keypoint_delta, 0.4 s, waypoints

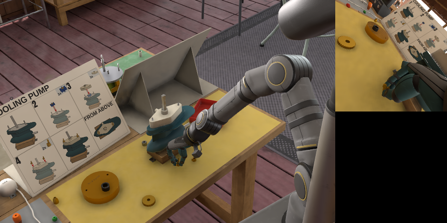R -30 974 1011, 0 100 0, -91 0 42, 5, tips 12 29 105, 18 46 106, 3 47 105. Base. Camera 1013, -4 60 80, 100 6 0

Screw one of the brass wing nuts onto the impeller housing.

R483369511496501503505501498t501510497i500493498m500497498
